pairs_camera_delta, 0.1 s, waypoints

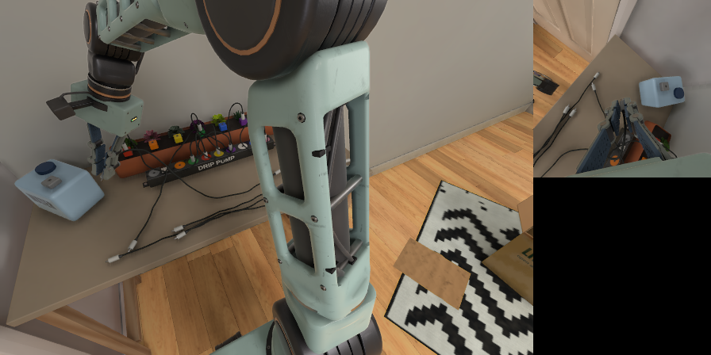R -356 -21 521, -43 71 55, -89 -43 -14, 11. Base. Camera 1347, 0 -70 -71

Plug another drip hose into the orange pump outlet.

position x=+15 y=-6 z=+8 rotation rx=+3.8 ry=-1.2 rz=-3.1 grip=-11 | base forward=+0 left=+0 turn_left=+0.0
